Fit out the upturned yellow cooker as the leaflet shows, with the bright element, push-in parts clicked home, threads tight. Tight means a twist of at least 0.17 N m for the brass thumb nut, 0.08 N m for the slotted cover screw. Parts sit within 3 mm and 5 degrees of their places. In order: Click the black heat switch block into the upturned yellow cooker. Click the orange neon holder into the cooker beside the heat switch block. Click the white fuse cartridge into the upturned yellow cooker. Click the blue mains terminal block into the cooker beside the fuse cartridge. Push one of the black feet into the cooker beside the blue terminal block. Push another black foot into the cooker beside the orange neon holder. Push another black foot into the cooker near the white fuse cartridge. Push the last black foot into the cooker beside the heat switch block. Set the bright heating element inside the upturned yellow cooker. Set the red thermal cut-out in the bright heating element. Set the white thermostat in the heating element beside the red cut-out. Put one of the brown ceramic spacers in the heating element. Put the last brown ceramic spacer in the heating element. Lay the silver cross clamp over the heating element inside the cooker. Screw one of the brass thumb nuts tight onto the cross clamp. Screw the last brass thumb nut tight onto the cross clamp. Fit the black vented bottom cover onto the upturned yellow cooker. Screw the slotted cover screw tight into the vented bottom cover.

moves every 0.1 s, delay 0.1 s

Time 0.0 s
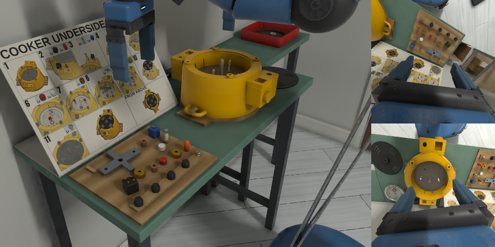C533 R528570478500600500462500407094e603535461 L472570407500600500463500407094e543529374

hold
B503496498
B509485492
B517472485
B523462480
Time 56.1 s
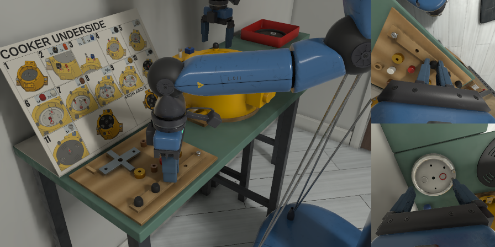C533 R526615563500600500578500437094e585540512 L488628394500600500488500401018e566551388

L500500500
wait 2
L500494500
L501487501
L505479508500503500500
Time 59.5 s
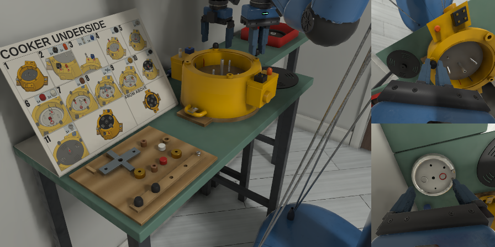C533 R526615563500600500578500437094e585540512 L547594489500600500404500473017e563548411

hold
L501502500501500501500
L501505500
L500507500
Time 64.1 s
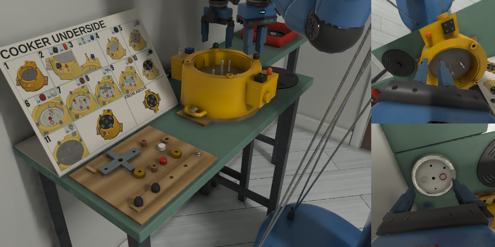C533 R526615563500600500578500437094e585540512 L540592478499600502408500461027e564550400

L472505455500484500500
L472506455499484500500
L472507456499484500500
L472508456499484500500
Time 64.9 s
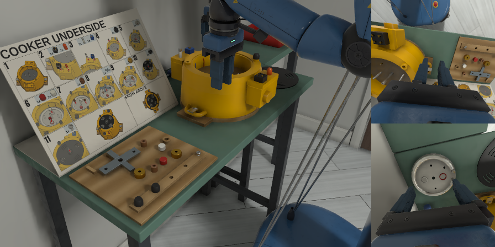C533 R526614563500600500578500437094e585540512 L515599438500600501437501422027e574551383

L472514457499484500500
L472514457499484501500
L472515456499484501500
L472514456499484500500
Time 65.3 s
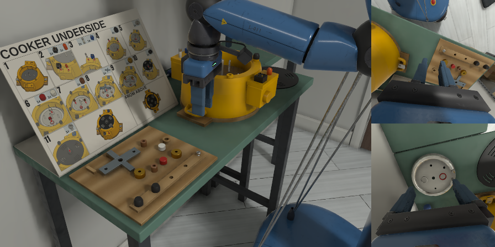C533 R526614563500600500578500437094e585540512 L503605419500600501459501409030e575551385

L472514456499485500500
L471514457499485501500
L471514457499484501500
L472514458499484500500
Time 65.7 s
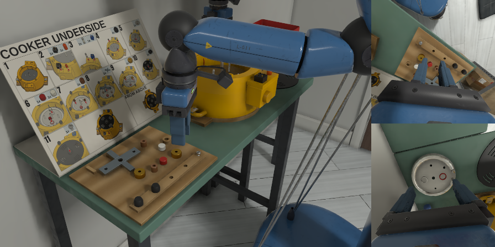C533 R526614563500600500578500437094e585540512 L491611400500600501481501402030e569551387

L476514464499486500500
L481514472499489500500
L489516483
L495516493
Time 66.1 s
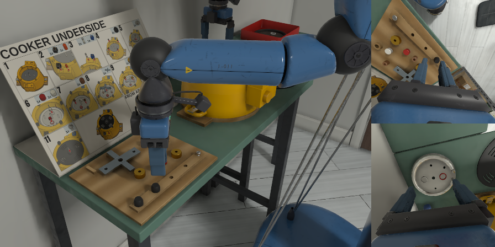C533 R525614563500600500578500437094e585540512 L481618385500600500500500400030e560551387

L498510498
hold
hold
L501508500
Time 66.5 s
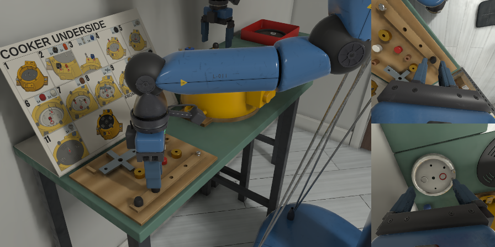C533 R526615563500600500578500437094e585540512 L480621384500600500500500400030e559551387

L501515500500499500500
L500514500
L500510500
L500505500
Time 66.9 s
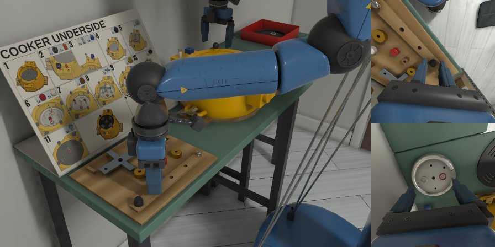C533 R526614563500600500578500437094e585540512 L480627385500600500501500400030e558550387

L500501500
hold
L501500500500500500470
hold
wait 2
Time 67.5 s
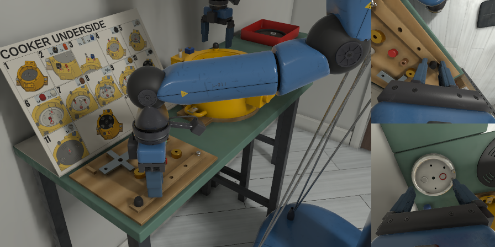C533 R526614563500600500578500437094e585540512 L481628385500600500501500400030e558550387

hold
hold
hold
hold
L500493500
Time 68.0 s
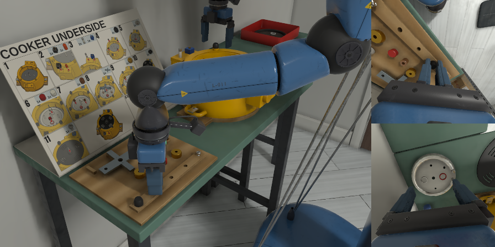C533 R526614563500600500578500437094e585540512 L481628385500600500501500400016e558550387

L500486501500501500500
L502480510500503500500
L504476522500506500500
L506478535500509500500
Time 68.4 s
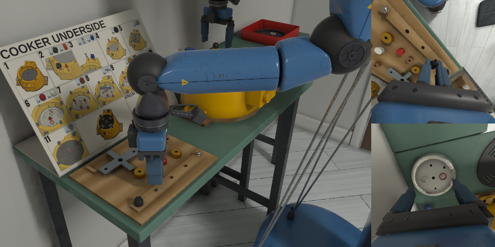C533 R526614563500600500578500437094e585540512 L481619389500600499496499400016e561551388

L508482545500512500500
L509484549501513500500
L508485550501513500500
L508485550501513500500
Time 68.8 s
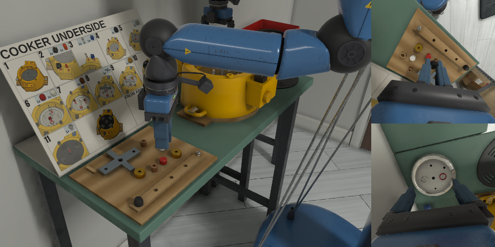C533 R526615563500600500578500437094e585540512 L486611413499600499475499403016e563551389

L508484549501514499500
L508484550500514499500
L508484550500513500500
L509484550501513500500
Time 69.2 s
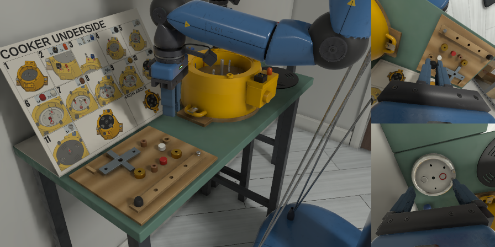C533 R526614563500600500578500437094e585540512 L489605432499600499458499409016e559550393

L508484550501513499500
L508484550500513499500
L508484550500513500500
L509484549501513500500
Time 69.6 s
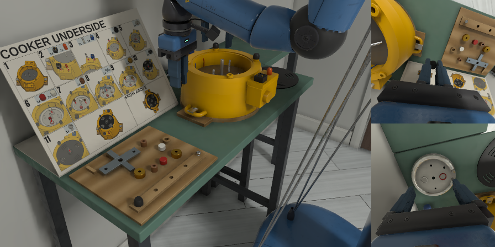C533 R526614563500600500578500437094e585540512 L493598455500600499440499420016e552548402

L509484549501513500500
L508485549501513500500
L508487547500513499500
L506495537500510499500
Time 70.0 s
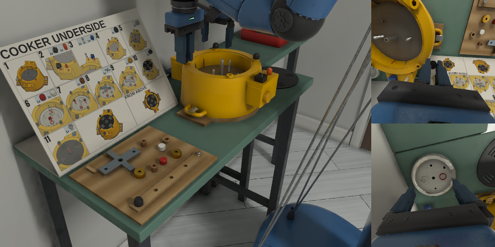C533 R526614563500600500578500437094e585540512 L497591476500600499425499434016e546544415

L504503526501507500500
L502508513
L501508503
L501505499
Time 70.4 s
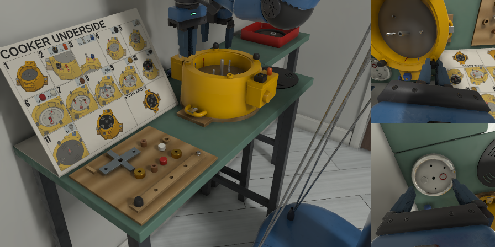C533 R526615563500600500578500437094e585540512 L498594484500600500421500438016e545542419

L500502499500500500500
L500500500
hold
hold
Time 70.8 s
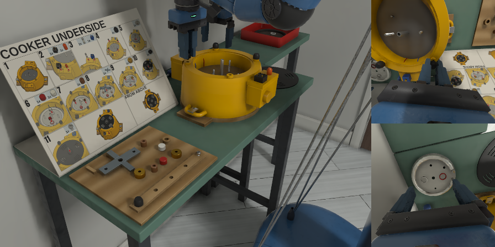C533 R526615563500600500578500437094e585540512 L498594483500600500421500438016e545542419

L500502499
L500504499501500500500
L500506499
L500506500
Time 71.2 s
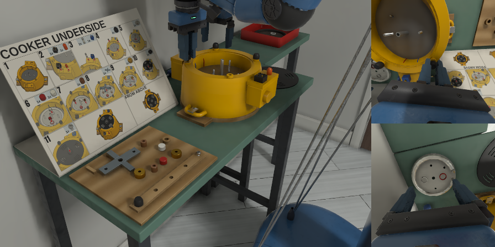C533 R526614563500600500578500437094e585540512 L498596483500600501421500438016e545542419

L500504500
hold
hold
hold
L500503500
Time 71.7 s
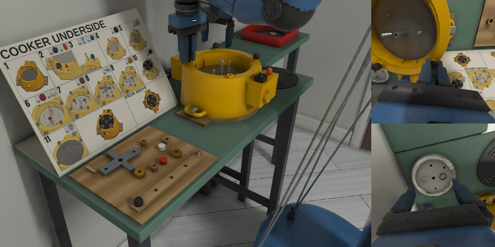C533 R526615563500600500578500437094e585540512 L498597483500600501421500438016e545542418

L500507500
L500511500
L500513500
L500514499500500500500
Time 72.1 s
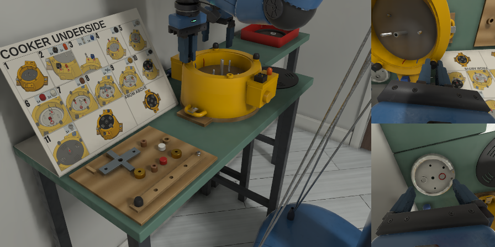C533 R526614563500600500578500437094e585540512 L498597483499600501421500438017e545542419

hold
hold
hold
L500506500
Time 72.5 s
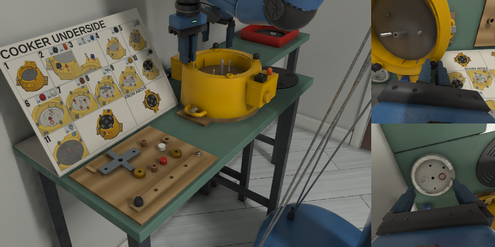C533 R526614563500600500578500437094e585540512 L498598483499600502421500438017e545542418

L500500500
L500499500
hold
hold
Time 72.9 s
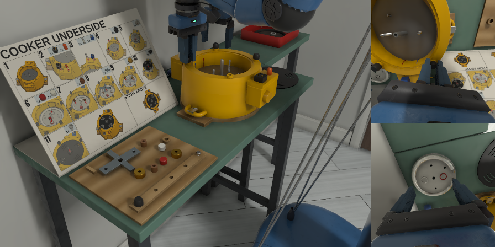C533 R525615563500600500578500437094e585541512 L498598483499600501421500438017e546543418

hold
L500500500500500500510
hold
hold
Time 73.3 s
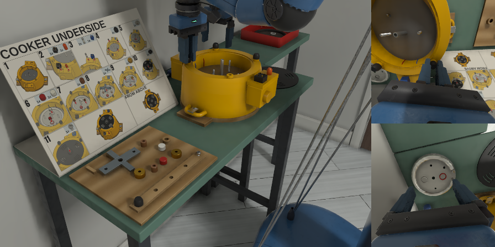C533 R526614563500600500578500437094e585540512 L498598483499600501421499438017e546543418

L500500500
hold
hold
L500498500
L500488498
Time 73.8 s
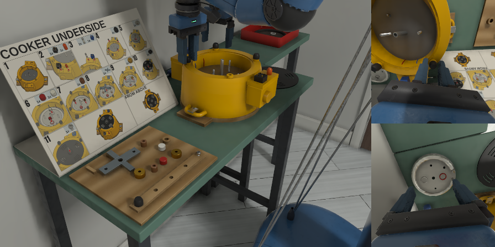C533 R526614563500600500578500437094e585540512 L498598483499600501421500438027e546543418

L499479493500499500500
L495485476500494499500
L491496459500489499500
L489505450500486500500
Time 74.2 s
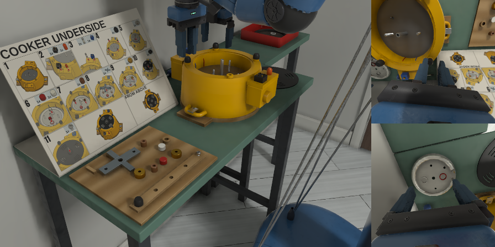C533 R526615563500600500578500437094e585540512 L496592476500600501425500433027e547545412

L489510449500486500500
L489513449499486500500
L489513450499486500500
L489512451499486500500
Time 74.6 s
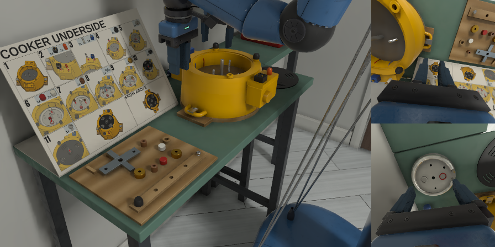C533 R526614563500600500578500437094e585540512 L491596453500600501442501419027e552549400

L489513451499486500503
L489513450500486500500
L489513450500486500500
L489512450499486500500
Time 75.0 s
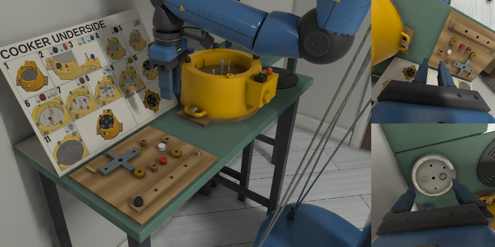C533 R526615563500600500578500437094e585540512 L486602431500600501461501408027e557550393

L488512450499486501500
L489513450499487501500
L489513450499487500500
L489513450499486500500
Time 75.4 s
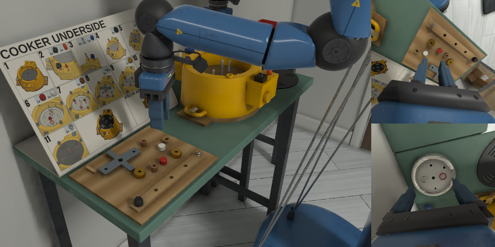C533 R526614563500600500578500437094e585540512 L481607409500600501481501402030e559551389

L488512450499486500500
L488512450500486500500
L488512452500487500500
L490513459499488500500
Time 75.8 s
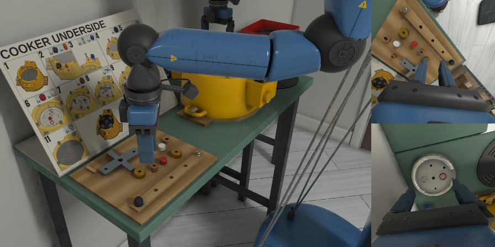C533 R526614563500600500578500437094e585540512 L476613387500600501502501400030e555550387

L492513468499491500500
L495515481499495500500
L498516493
L499509498
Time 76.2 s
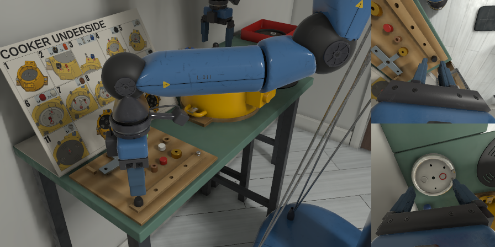C533 R526614563500600500578500437094e585540512 L473620375500600500514500401030e551549385

L500502500
hold
hold
L500508500
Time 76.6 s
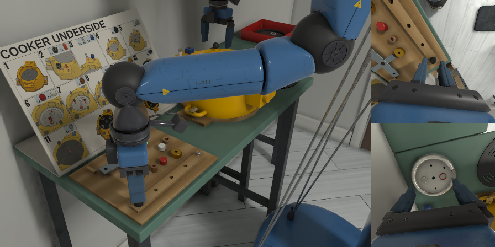C533 R526614563500600500578500437094e585540512 L473621375500600500514500401030e551549385

L500515500
L499514500
L500510500
L500505500
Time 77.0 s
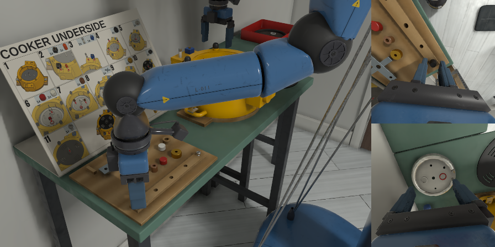C533 R526614563500600500578500437094e585540512 L473627375500600500514500401030e550549385

hold
hold
L500500500500500501470
hold
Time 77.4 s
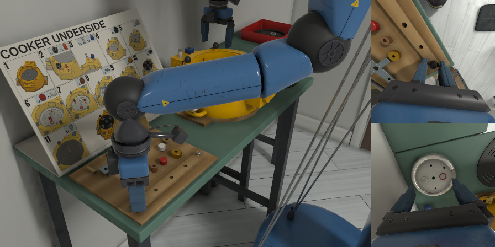C533 R526614563500600500578500437094e585540512 L473628375500600500514500401030e550549385

hold
hold
hold
hold
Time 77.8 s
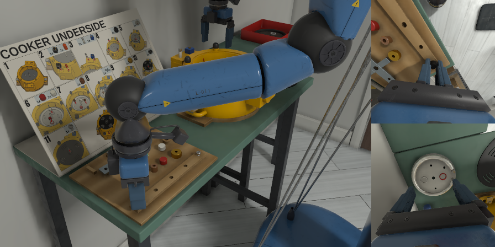C533 R526614563500600500578500437094e585540512 L473628375499600500514500401017e550549385

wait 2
L500493500
L501486501
L506480509500504500500
L512476519500508499500
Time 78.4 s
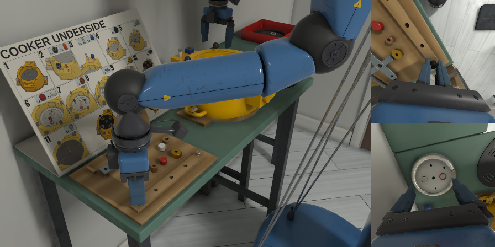C533 R525615563500600500578500437094e585540512 L474622376499600500511500401017e553550386

L519478531500512499500
L525483540500515500500
L527485543500517500500
L526484544501517500500
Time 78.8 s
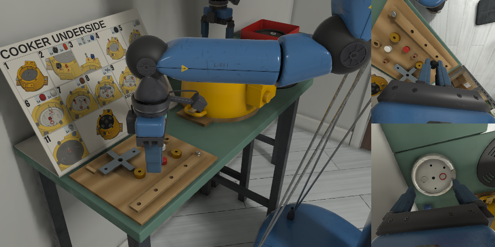C533 R526615563500600500578500437094e585540512 L484614392499600499490499401017e564551388

L526484544501517499500
L527485544500517499500
L527485544500517500500
L526485544501517500500
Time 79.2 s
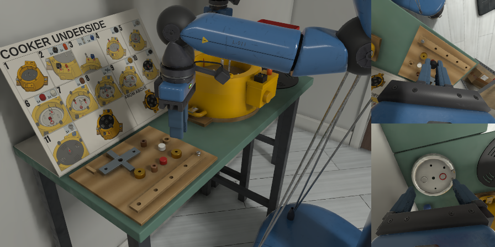C533 R526614563500600500578500437094e585540512 L495607412499600499464499407017e572551386

L526485544501517499500
L527485544501517499500
L527485544501517499500
L526485544500517499500
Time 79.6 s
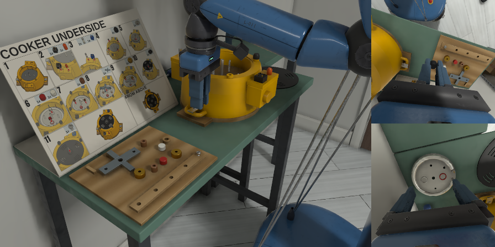C533 R526614563500600500578500437094e585540512 L507600431499600500441499419017e572551385

L526485545500518500500
L526485545501518500500
L526484544501517499500
L525486542500516499500
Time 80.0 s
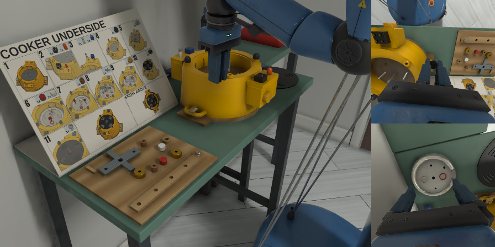C533 R526614563500600500578500437094e585540512 L519593450499600500422499437017e567551389

L520494534500513499500
L514503525501509499500
L507508513501505500500
L502509504
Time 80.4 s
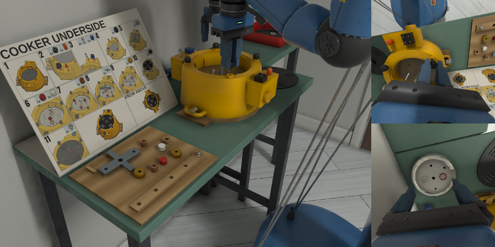C533 R526615563500600500578500437094e585540512 L526593461500600500414500449017e565551394

L500505500
hold
hold
hold
L500503500501500500500
